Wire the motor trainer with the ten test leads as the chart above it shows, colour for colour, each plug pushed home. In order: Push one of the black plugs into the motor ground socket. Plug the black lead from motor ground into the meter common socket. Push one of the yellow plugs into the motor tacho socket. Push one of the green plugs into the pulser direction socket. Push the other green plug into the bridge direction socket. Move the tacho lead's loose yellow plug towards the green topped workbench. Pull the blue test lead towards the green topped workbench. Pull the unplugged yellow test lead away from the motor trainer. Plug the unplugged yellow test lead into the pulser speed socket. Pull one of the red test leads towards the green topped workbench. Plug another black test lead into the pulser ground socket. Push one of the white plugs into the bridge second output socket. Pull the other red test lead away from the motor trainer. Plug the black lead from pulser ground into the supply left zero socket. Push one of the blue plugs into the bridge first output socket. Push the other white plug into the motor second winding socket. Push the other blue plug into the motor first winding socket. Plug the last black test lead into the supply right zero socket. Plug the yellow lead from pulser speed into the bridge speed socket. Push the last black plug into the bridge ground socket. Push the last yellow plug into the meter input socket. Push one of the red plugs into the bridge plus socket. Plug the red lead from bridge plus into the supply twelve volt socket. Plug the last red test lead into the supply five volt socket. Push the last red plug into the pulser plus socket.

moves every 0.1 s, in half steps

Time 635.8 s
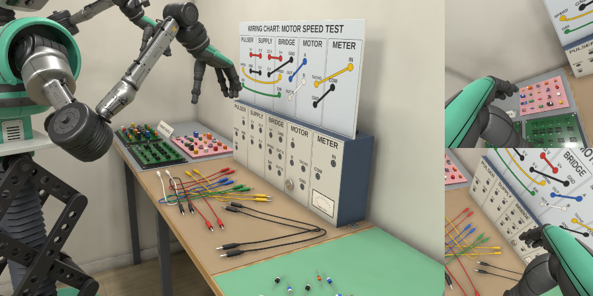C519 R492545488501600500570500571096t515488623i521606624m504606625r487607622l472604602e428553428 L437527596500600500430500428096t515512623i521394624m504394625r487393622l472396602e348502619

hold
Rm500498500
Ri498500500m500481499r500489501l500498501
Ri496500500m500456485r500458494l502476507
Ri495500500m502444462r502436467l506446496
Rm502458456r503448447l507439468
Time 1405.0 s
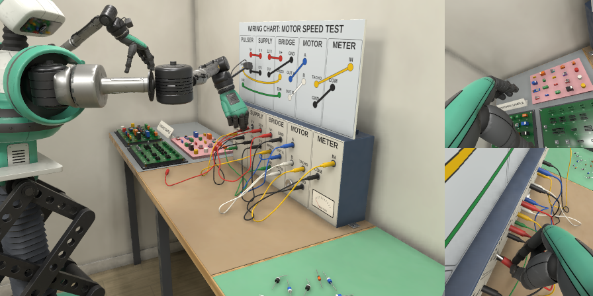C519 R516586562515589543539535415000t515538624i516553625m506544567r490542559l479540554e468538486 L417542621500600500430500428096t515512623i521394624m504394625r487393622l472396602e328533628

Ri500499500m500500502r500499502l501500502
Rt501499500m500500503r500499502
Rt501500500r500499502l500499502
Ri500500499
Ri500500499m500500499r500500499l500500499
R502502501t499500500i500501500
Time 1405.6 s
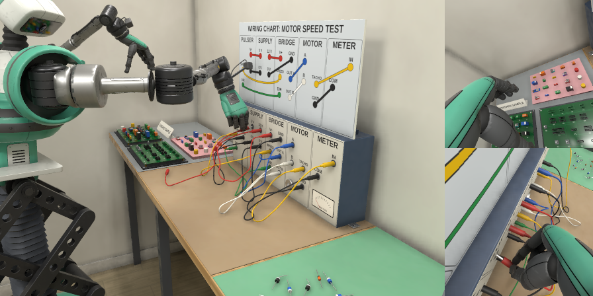C519 R516586562515589543539535415000t515538624i516554625m506544569r490541561l479540556e468538486 L417542620500600500430500428096t515512623i521394624m504394625r487393622l472396602e328533628

Rt500499500i500501501
Rt500498500i500502500
Rt500497500i499503500
Rt500493500i499507499m500500501r500500501l500500501
Rt500492501i499509500m500500502r500500502l500500502
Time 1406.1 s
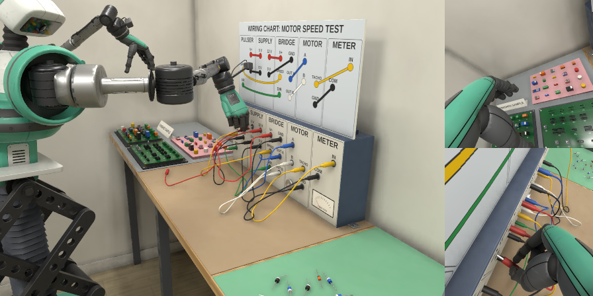C519 R516587562515589543539535415001t515534624i516557625m506544568r490541560l479540555e468538486 L417542621500600500430500428096t515512623i521394624m504394625r487393622l472396602e328533628

Rt500494501i499506500m500499504r500501503
Rt500499501r499500503l500500502
Rt500502500m500500503l500500502
Rm500500502r500500502
Ri500499500r500500502l500500501
Rl501500501
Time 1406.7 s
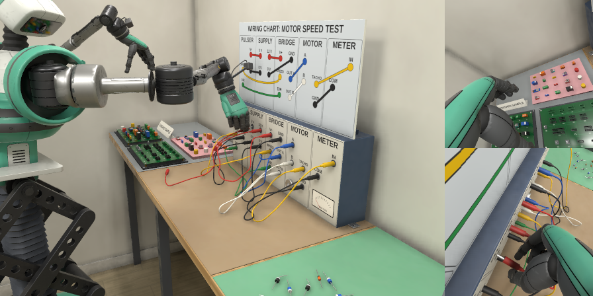C519 R516587562515589543539535415007t515531624i515563625m506543573r490541565l478540558e468538486 L417542621500600500430500428096t515512623i521394624m504394625r487393622l472396602e328533628

Rr500499501
hold
Rl500499501
hold
R498502499
R497504501
R496504502
R496504502
hold
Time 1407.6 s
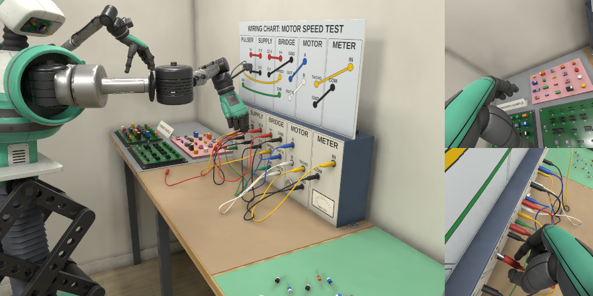C519 R516588563515589543539535415006t515531624i515562625m506543574r490540566l478539560e468538486 L417542621500600500430500428096t515512623i521394624m504394625r487393622l472396602e328533628

hold
hold
Rt500505500i500496500
hold
Rt500505500i500495500
Rt500504500i500495500
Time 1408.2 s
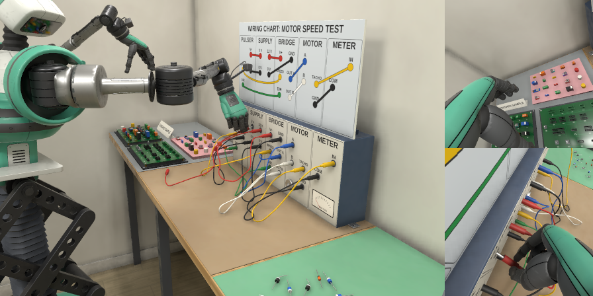C519 R516588563515589543539535415001t515535624i516559626m506543574r490540566l478539560e468538486 L417542621500600500430500428096t515512623i521394624m504394625r487393622l472396602e328533628

Rt500504500i500499500
Rt501503499i501496499
Rt501505498i501494498m500500497r500500497l501500498
hold
Rt500506498i501492498m500500497r500500497l501500497
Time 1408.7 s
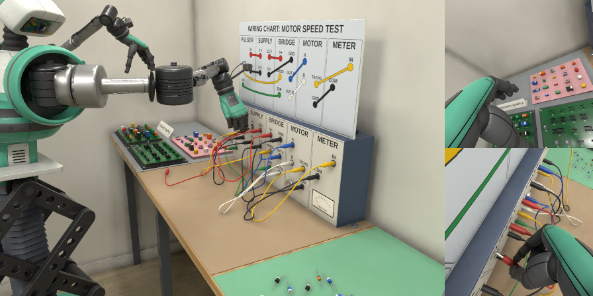C519 R516588563515589543539535415000t515537624i516558626m506543572r490540564l479539558e468538486 L417542621500600500430500428096t515512623i521394624m504394625r487393622l472396602e328533628

Rm500500497r500500497l500500497
Rt500505499m500500497r500500497
Ri500497499m500500497l500501498
Rr500501498
Rt500502500i500498500m500501499l500501499
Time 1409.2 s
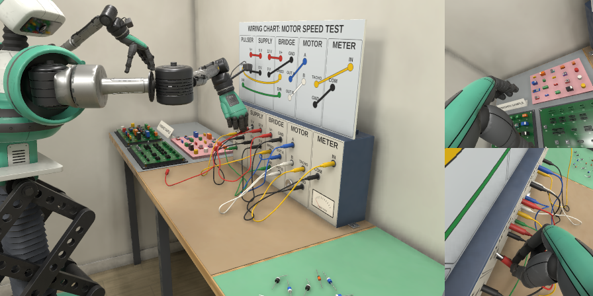C519 R516588563515589543539535415000t515540623i516553625m507543568r490540561l479540555e468538486 L417542621500600500430500428096t515512623i521394624m504394625r487393622l472396602e328533628

Ri500498499r500502500
hold
R500502500t501503499i501497499m500500501
Rl501500501
hold
